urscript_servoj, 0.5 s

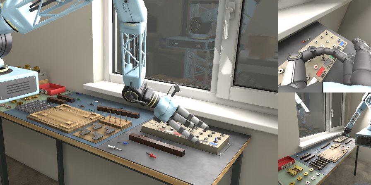R joints 72 60 33 122 17 -62 54, 572 -538 75, 49 -71 -51, -81 -59 5, 0, tips 0 -13 157, 30 95 176, 0 7 160, -30 95 176. Torso joints 513. Camera -449 -945 509, 80 53 -27, 55 -83 2
servoj([1.2516, 1.0507, 0.5798, 2.1287, 0.3046, -1.0777, 0.9453])
rq_move(255)
set_thumb([0.000, -0.013, 0.157])
set_index([0.030, 0.095, 0.176])
set_middle([0.000, 0.007, 0.160])
set_ring([-0.030, 0.095, 0.176])
set_torso([0.513])

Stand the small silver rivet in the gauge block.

servoj([1.2444, 1.0758, 0.5683, 2.1173, 0.2858, -1.1020, 0.9490])
set_thumb([0.000, -0.009, 0.155])
set_middle([0.000, 0.000, 0.156])
